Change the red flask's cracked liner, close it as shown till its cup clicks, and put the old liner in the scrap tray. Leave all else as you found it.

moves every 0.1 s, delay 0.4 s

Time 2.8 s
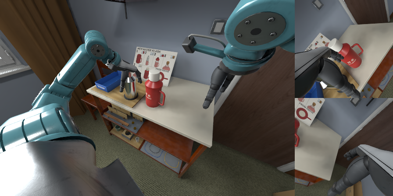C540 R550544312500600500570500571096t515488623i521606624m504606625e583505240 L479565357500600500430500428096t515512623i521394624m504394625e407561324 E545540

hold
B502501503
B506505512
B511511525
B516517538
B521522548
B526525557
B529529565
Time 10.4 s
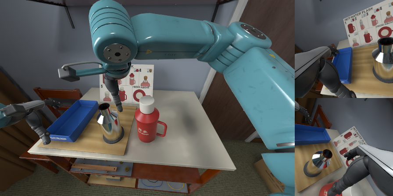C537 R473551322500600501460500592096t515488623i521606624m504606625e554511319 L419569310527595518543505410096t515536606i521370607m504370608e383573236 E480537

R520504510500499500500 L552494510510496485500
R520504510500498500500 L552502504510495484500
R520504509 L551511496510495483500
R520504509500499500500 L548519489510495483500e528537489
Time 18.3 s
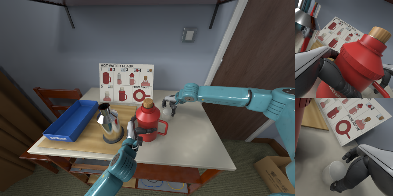C537 R532606366499600500454499589077t515500624i522593626m504593625e606546307 L498598333571527565568501426096t517515622i523399625m506400626e436611232 E480537

R492449493500499500500
R488451489500499500500
R481455483
R475460478500499500500
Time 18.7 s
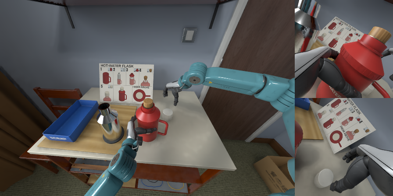C537 R532583365500600500452500588078t515500624i521593626m504593625e607538307 L498598333571527565568501426096t517515622i523399625m506400626e436611232 E480537

R471468472500499500500e483480509
R468476469499499500500
R464484466499499500500
R463491465500499500500
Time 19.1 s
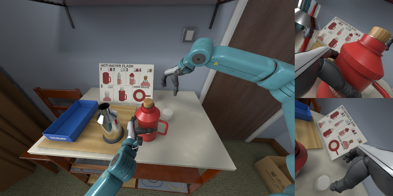C537 R526563359500600500451500587078t515500624i521593626m504593625e604532308 L498598333571527565568501426096t517515622i523399625m506400626e436611232 E480537

R463498465500499500500
R466505468
R477518479499498500500
R491529491
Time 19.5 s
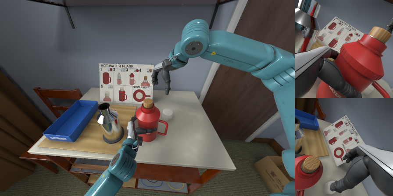C537 R510554344500600500450500587078t515500624i521593626m504593625e593523314 L498599333571527565568501426096t517515622i523399625m506400626e436611232 E480537

R499528499e502508501
R500520501e503505500
R500511501e500503500
Re501502500
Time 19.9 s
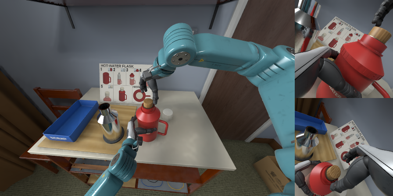C537 R500559334500600500448500586078t515500624i521593626m504593625e586522317 L498599333571527565568501426096t517515622i523399625m506400626e436611232 E480537

hold
hold
hold
hold
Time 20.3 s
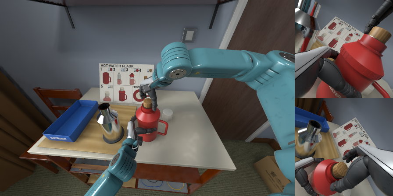C537 R500566334500600500448500586078t515500624i521593626m504593625e586525317 L498599333571527565568501426096t517515622i523399625m506400626e436611232 E480537

hold
R500500501
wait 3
Rt500506500i500495500m500494500
Rt500512500i500490500m500489500
Rt500513500i500489500m500488500
Rt500512500i500489500m500488500
Rt500511500i500489500m500488500
Rt500510500i500488500m500488500
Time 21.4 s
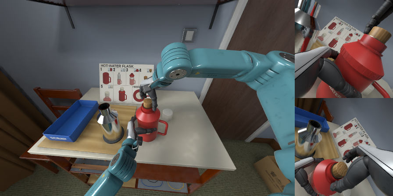C537 R500566334500600500448500586076t515501624i521592626m504592625e586525317 L498599333571527565568501426096t517515622i523399625m506400626e436611232 E480537

Rt500509500i500487500m500488500
Rt500509500i500487500m500488500
Rt500502499i500497499m500500499
R500500501t501510498i500496498m501501499
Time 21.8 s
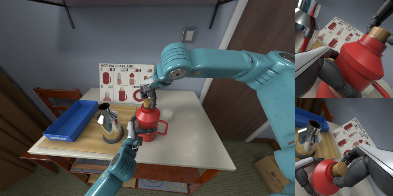C537 R500566334500600500448500586043t515517624i521576626m504575625e586525317 L498599333571527565568501426096t517515622i523399625m506400626e436611232 E480537

R500495500t501518496i500493497m501500498
R501487500i500491497m500497498
R502479501t501518496i499487497m500493498
R507475503i499486497
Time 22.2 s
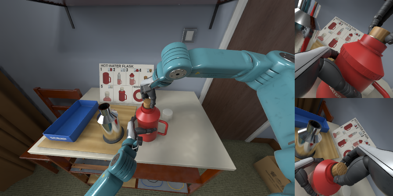C537 R500566334500600500448500586036t515518625i521570627m504567626e586525317 L498599333571527565568501426096t517515622i523399625m506400626e436611232 E480537

R521482506t502517496
R537494508
R545508509
R545518510
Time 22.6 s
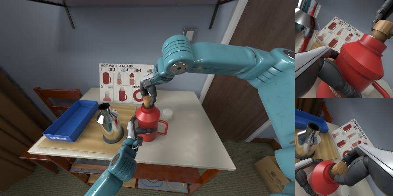C537 R501559335500600500448500586035t515521624i521571625m504570625e587522316 L498599333571527565568501426096t517515622i523399625m506400626e436611232 E480537

R540529509
R533538508
R525545506
R518549504
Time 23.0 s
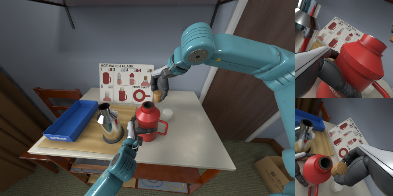C537 R514557337500600500448500586034t515521624i521571626m504569625e598525311 L497599333571527565568501426096t517515622i523399625m506400626e436611232 E480537

R511551502
R506552502
R503552501
R501552501e500510501
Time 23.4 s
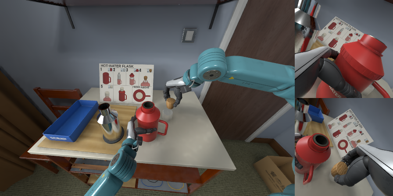C537 R528572341500600500448500586034t515521624i521571626m504569625e611534302 L498599333571527565568501426096t517515622i523399625m506400626e436611232 E480537

R500549500e497511503
R500544501e497514503
R500535500e496512503
R500525500e497506503
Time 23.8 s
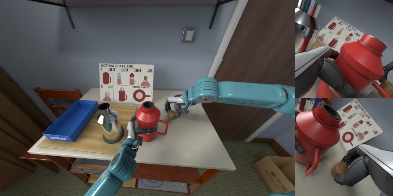C537 R531596341500600500448501586034t515521624i521571626m504569625e614542299 L498599333571527565568501426096t517515622i523399625m506400626e436611232 E480537

R500515500e498503502
R500508501e499503501
R500503501
hold
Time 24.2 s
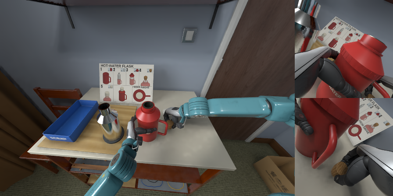C537 R531613341500600500448500586034t515521624i521571626m504569625e612547301 L498599333571527565568501426096t517515622i523399625m506400626e436611232 E480537

hold
Rt501509499i500494499m500497500
Rt500499500i500499500m500499500
Ri500501500m500501500
